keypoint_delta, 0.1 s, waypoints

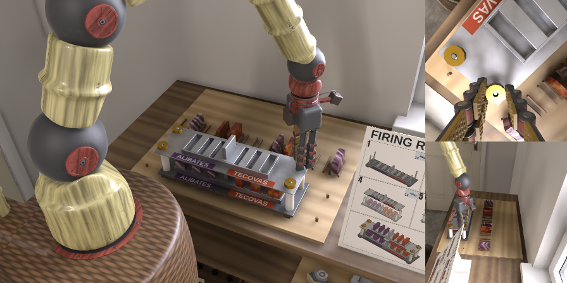R 164 820 915, 0 100 0, -31 0 95, 27. Base. Camera 956, -5 63 77, 100 8 0

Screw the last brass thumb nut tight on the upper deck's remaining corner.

R500501501482499524518499474 B501500500
